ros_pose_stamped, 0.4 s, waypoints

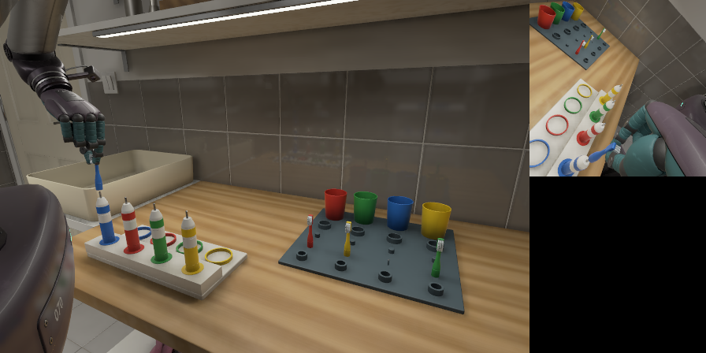R 182 434 220, -1 -5 -100, 53 -85 4, 0, tips 16 37 124, 16 55 125, 6 45 62, -10 43 56, -22 42 50. Base. Camera 196 -241 351, 46 84 -29, 87 -49 -3
pose: {position: {x: 0.1819, y: 0.4341, z: 0.2204}, orientation: {x: 0.961, y: 0.276, z: -0.013, w: 0.023}}
gripper: {position: 0.0000}
thumb: {thumb_x: 0.0160, thumb_y: 0.0373, thumb_z: 0.1242}
index: {index_x: 0.0164, index_y: 0.0549, index_z: 0.1252}
middle: {middle_x: 0.0065, middle_y: 0.0449, middle_z: 0.0624}
ring: {ring_x: -0.0104, ring_y: 0.0435, ring_z: 0.0558}
little: {little_x: -0.0222, little_y: 0.0424, little_z: 0.0502}
base: {forward: 0.0000, left: 0.0000, turn_left: 0.000}

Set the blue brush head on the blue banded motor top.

pose: {position: {x: 0.1811, y: 0.4348, z: 0.2158}, orientation: {x: 0.962, y: 0.273, z: -0.013, w: 0.022}}
thumb: {thumb_x: 0.0188, thumb_y: 0.0554, thumb_z: 0.1171}
index: {index_x: 0.0195, index_y: 0.0369, index_z: 0.1172}
middle: {middle_x: 0.0064, middle_y: 0.0449, middle_z: 0.0625}
ring: {ring_x: -0.0105, ring_y: 0.0436, ring_z: 0.0558}
little: {little_x: -0.0214, little_y: 0.0416, little_z: 0.0509}
base: {forward: 0.0005, left: 0.0005, turn_left: 0.000}
